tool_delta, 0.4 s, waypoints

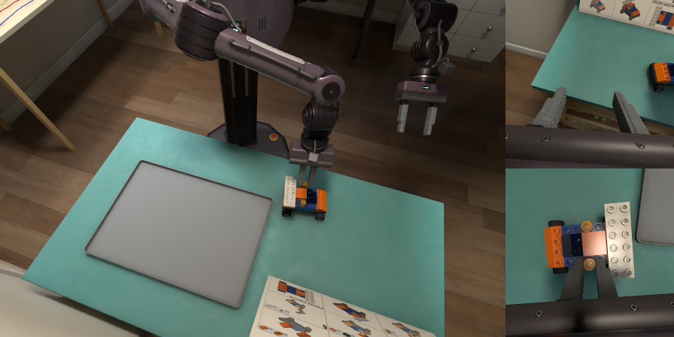R 150 714 385, -4 94 -34, -99 0 12, 14. L 437 606 486, -9 64 -76, -99 -1 12, 60. Base. Camera 807, 0 86 51, 100 0 0

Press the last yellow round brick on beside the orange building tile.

R497500515500501500492 L500500500 B500500500
